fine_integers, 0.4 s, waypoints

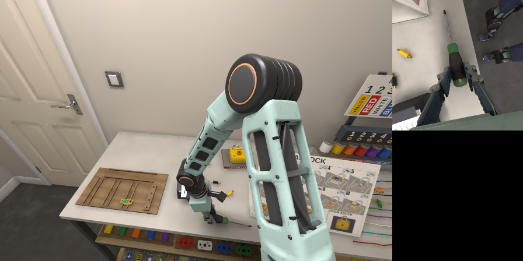R 343 125 57, 0 -30 -95, -100 -2 0, 31. Base. Camera 4 146 773, 77 10 -63, 13 -99 0
34309,12547,5686,20761,-20337,3226,3122,0,0,0

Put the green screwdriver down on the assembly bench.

34349,12914,3504,21261,-20851,2336,7,4,6,1
